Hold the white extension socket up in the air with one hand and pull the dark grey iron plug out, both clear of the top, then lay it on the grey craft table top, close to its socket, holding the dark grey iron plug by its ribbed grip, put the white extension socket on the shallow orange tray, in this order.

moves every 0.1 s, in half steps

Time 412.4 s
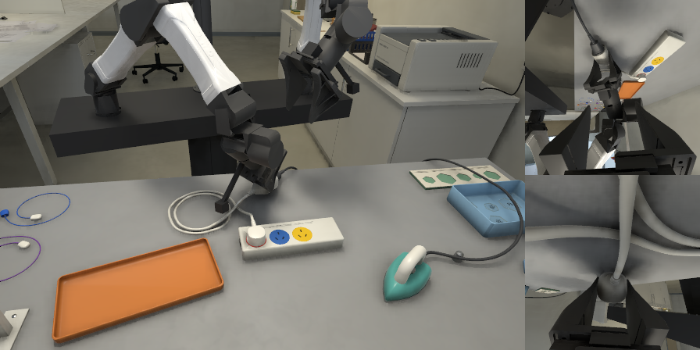C535 R507622412546569556424498565045 L522573415439567459555499417075

R496498506504504502500
R498474500504508502500
R501440490502514500500
R507402480502518496500
R514370469499522490500
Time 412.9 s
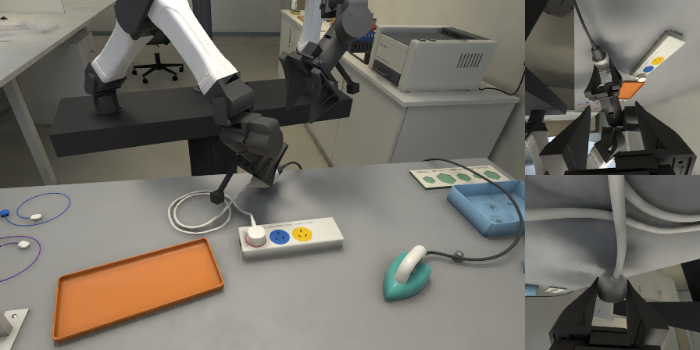C535 R507614411550569553431495572045 L522573415439567459555499417075

R518356463499526488500
R518354463499526488500
R516372467499522490500
R515398475499516490500
R513424481
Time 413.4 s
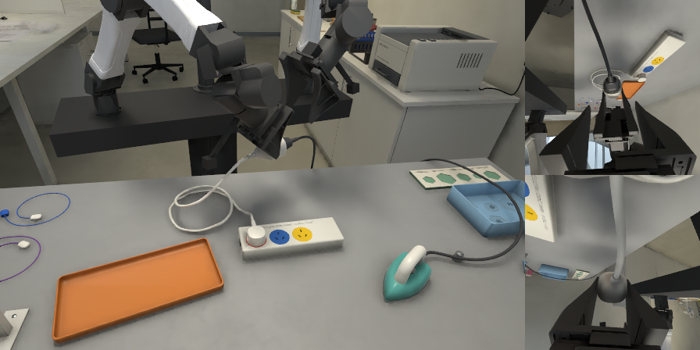C535 R509593405560566544443496582045 L522573415439567459555499417075

hold
hold
hold
L494510498
L488522497500502502488
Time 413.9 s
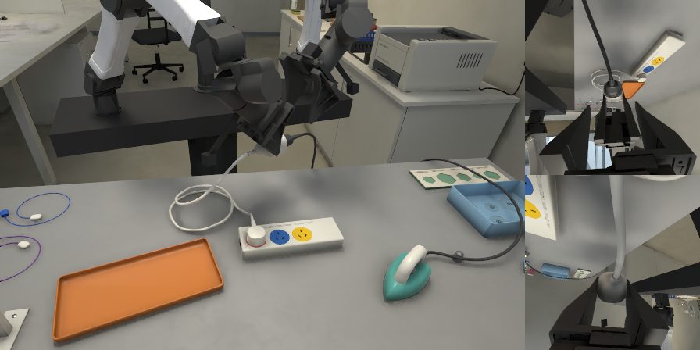C535 R509590404561566544444496583045 L522573414439567459555499417075

L482542495498502506500
L476564495498502508490
L474574495500500508500
L472566493
L474552493
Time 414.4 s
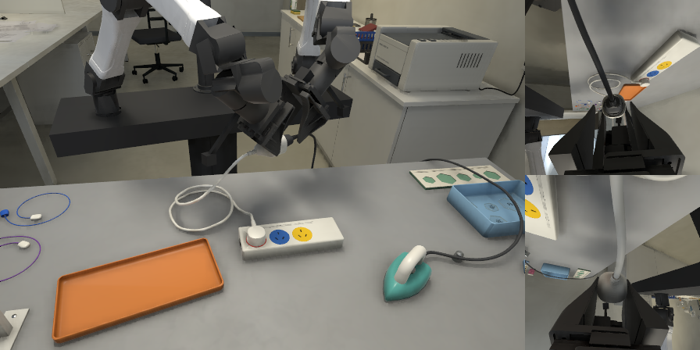C535 R509590404561566544444496583045 L518584412436564457555499417059

L478544493
L486536497
L492528500
hold
hold
L498516504
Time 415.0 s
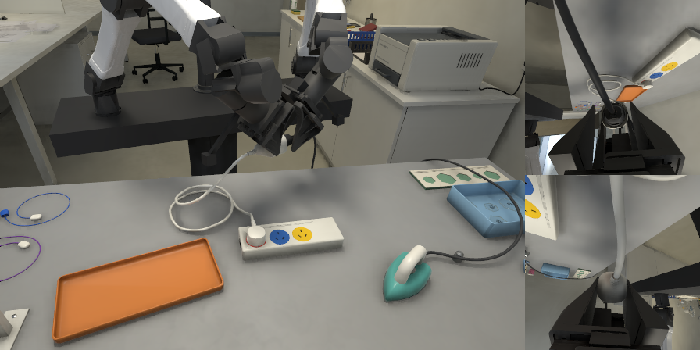C535 R509590404561566544444496583045 L515589410435563457555499416059

hold
L498514504504498500460
L498514504504498500460
L498514504502500498460
L498514506502500498467
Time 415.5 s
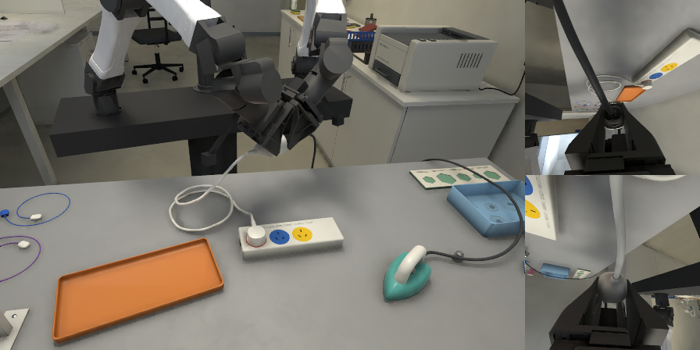C535 R509590404560566544444496583045 L515589410435563457555499416030

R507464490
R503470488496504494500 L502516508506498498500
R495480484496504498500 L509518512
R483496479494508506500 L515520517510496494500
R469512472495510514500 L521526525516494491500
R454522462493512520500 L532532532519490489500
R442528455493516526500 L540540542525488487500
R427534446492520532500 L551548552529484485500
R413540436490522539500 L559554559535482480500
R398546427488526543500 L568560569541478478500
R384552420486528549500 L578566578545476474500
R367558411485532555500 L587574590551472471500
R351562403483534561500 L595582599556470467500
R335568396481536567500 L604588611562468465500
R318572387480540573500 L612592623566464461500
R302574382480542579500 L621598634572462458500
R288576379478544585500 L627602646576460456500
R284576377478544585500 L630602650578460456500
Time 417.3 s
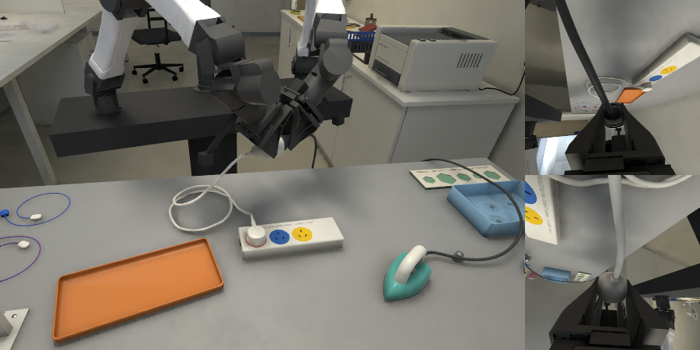C535 R502594399554575538450493586045 L521593413442570458560502420029

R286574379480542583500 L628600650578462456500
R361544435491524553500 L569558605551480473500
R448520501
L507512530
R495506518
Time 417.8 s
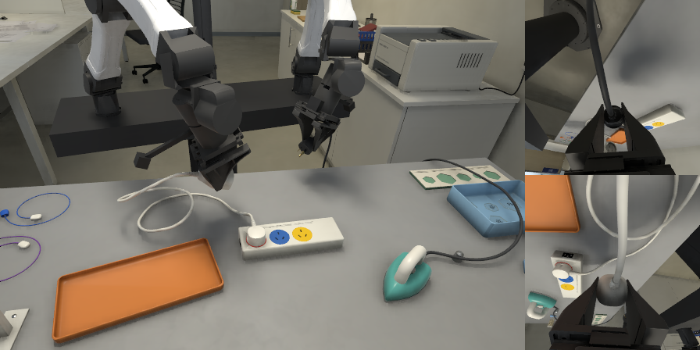C535 R480601386537590525467488593045 L534603429458586473571513431030

hold
R490506504500500506500
hold
hold
hold
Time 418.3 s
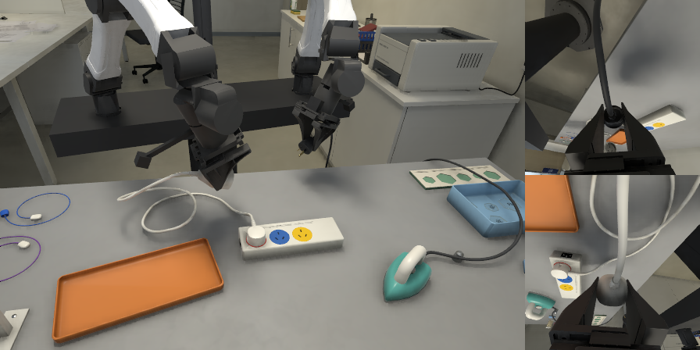C535 R480601386536590525467488593045 L534603429458587473571513431030

hold
hold
hold
hold
hold
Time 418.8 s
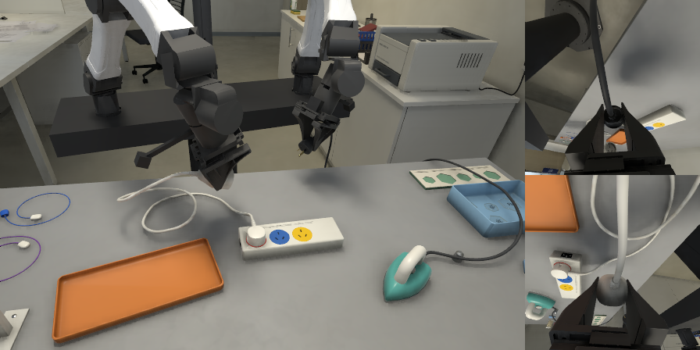C535 R480601386536590525467488593045 L534603429458587473571513431030

hold
hold
hold
hold
hold
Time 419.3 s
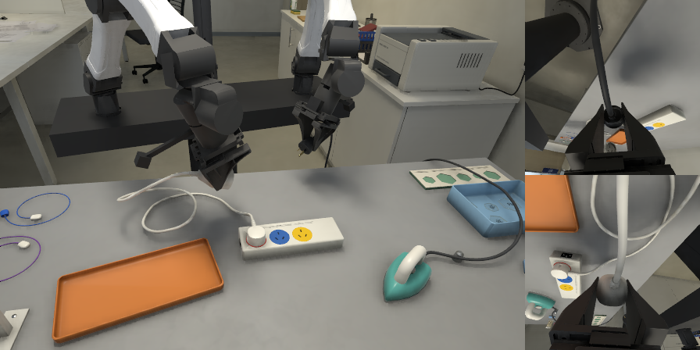C535 R480601386536590525467488593045 L534603429458587473571513431030

hold
hold
hold
hold
hold
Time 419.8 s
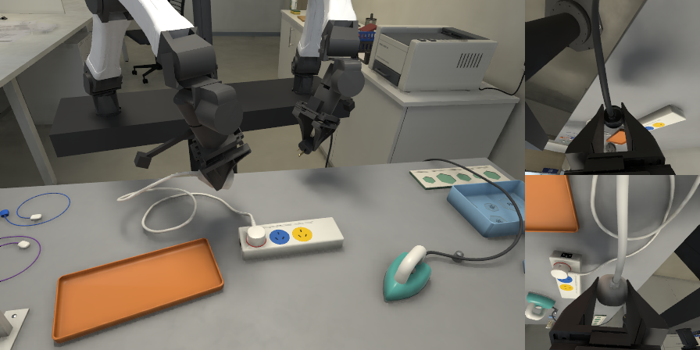C535 R480601386536590525467488593045 L534603429458587473571513431030

hold
hold
hold
hold
hold
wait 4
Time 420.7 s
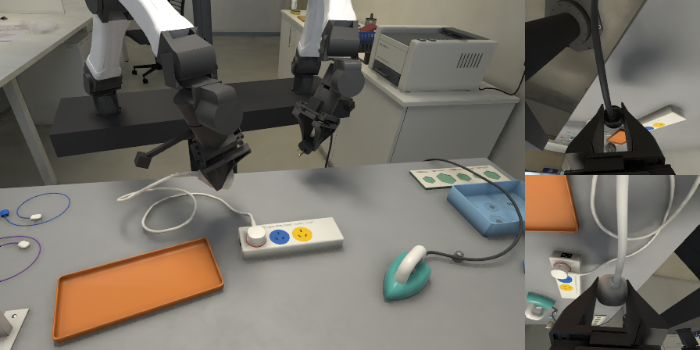C535 R480601386536590525467488593045 L534603429458587473571513431030

R494504500502502502500 L496506498500498498500
R498500494502504496500 L487510483496496498500
R505496488501506488500 L472518459490494499500
R511492477501510480500 L459528440486492501500
R512484469501512476500 L448530425482490503500
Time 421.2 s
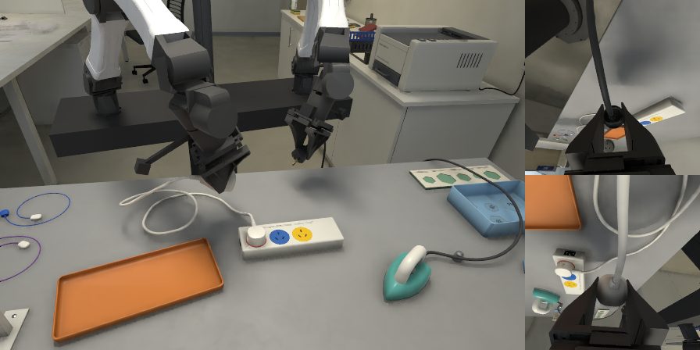C535 R481601384543587525469489594045 L528605422458584466574509433030

R514474467501512472500 L446526415478490503500
R516468465498514468500 L443520407474490503500
R518464465498514468500 L445518401472490505500
R518464465498512468500 L445516403474490505500
R520466465496512470500 L445518407474490505500
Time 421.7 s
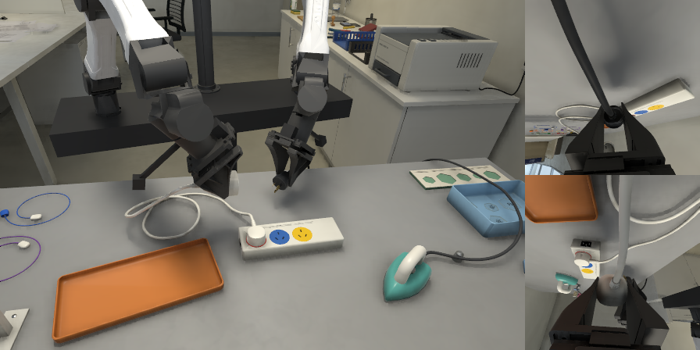C535 R485598376565573520477494597045 L515612400459574447579500439030

R515470471497510476500 L454520422478492503500
R511472479497506482500 L465524440482494503500
R507474488 L480524461
R506476492498502492500 L491526476
L497526484
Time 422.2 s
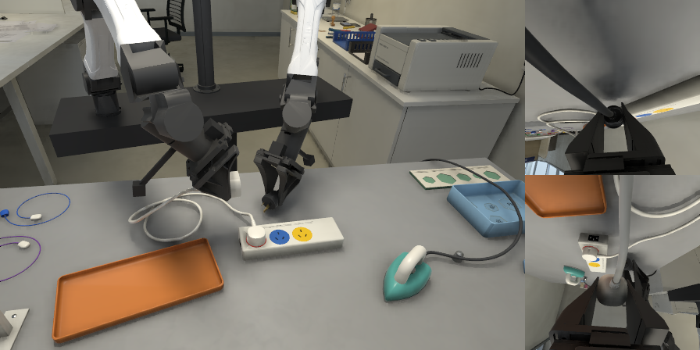C535 R487597373571568518480495598045 L510619393460569440581497442030

L497526486
L498524492496500500500
L500518496
L498512498
hold
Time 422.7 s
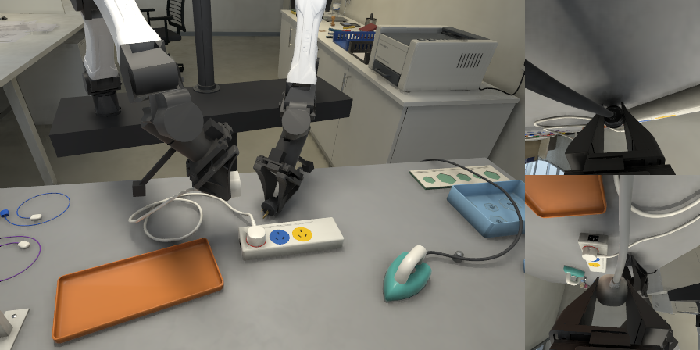C535 R487597373571568518480495598045 L509622392459568439581496442030

hold
hold
hold
hold
hold
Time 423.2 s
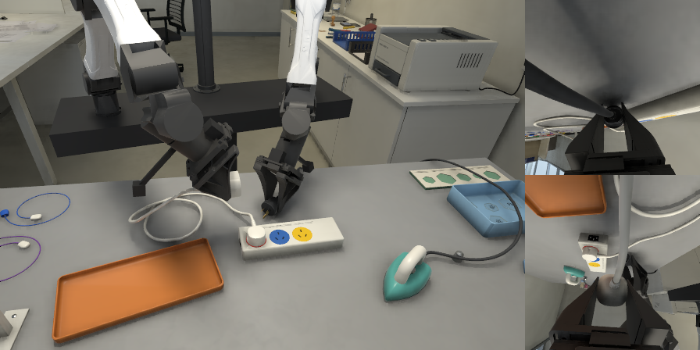C535 R487597373571568518480495598045 L509622392459568439581496442030

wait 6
L500508498500500500510
L500508498500500500505
hold
hold
hold
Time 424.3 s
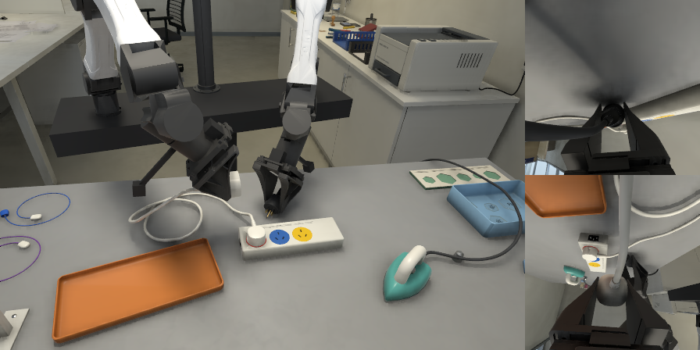C535 R487597373571568518480495598045 L510622392460568439581496442037

hold
hold
hold
hold
hold
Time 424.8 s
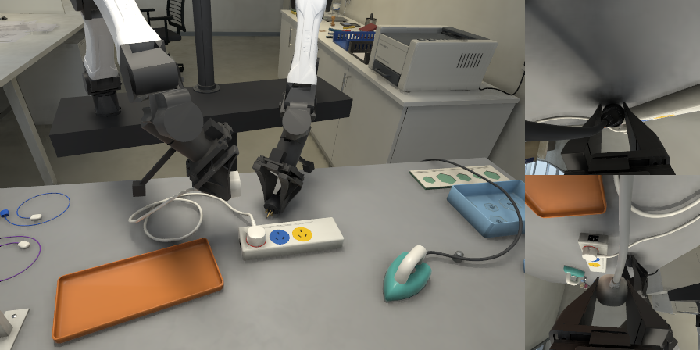C535 R487597373571568518480495598045 L510622392460568439581496442037

hold
hold
hold
R497480484496506496500 L498508500500500500490
R489482471496512496500 L498508500500500500490
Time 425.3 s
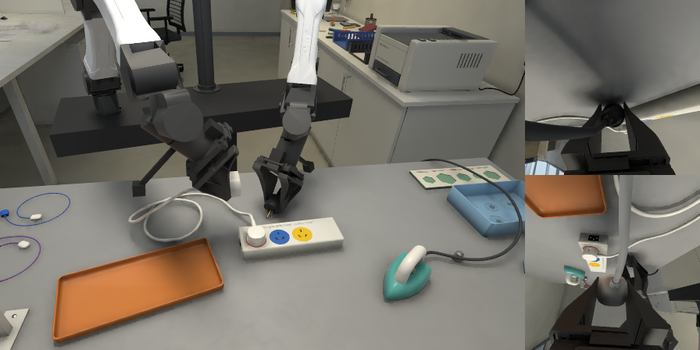C535 R487597373571568518480495598045 L510622392460568439581496442037

R474482451496522498500 L498508500500500500490
R459482434496532500500 L498508500500500500490
R452488424496538500500 L498508500500500500490
R450498422496540500500 L498508500500500500490
R454514424494540502500
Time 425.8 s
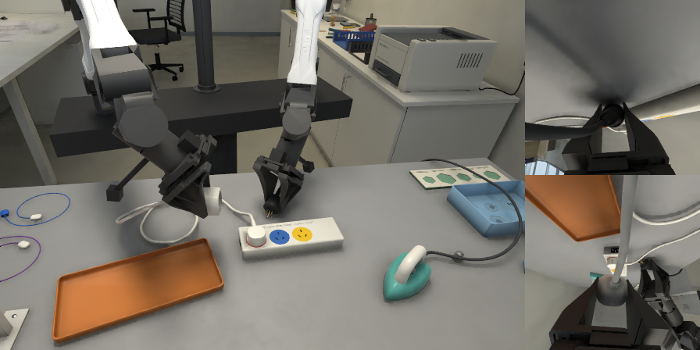C535 R478598359572569500505495600045 L510622392460568439581496442035

R456534428496540502500 L496504500
R461554436498536502500 L492492498
R461570446500530504500 L486476495
R464576460502522504500 L475452489
R470570469502514502500 L465432480498502500500
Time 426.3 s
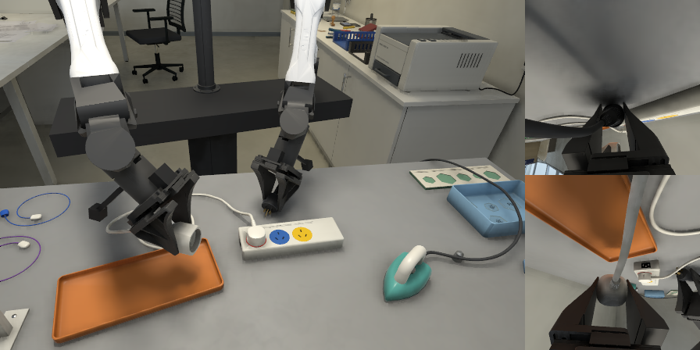C535 R469608345569570480530498595045 L508621393460570441581497442035

R477554479502508502500 L448422465
R483536485 L433426451490504502500
R491520488 L417440444490506502500
L409456441490508502500
L407478447494510502500
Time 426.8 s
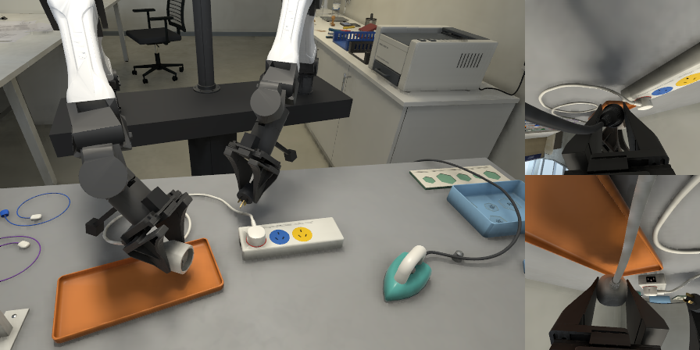C535 R466615344567571480533496594045 L492609384456568441578496438035

L416498462500508500500
R499502486 L437508475504506498500
L457508482
L475504487500502500500
hold
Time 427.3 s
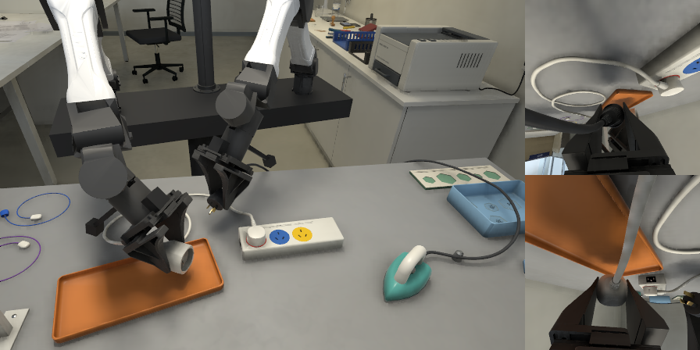C535 R466615344567571479533496594045 L479608379453569444574496433035

hold
L490506491498498500500
L486516491
L477532489496496502500
L473544487
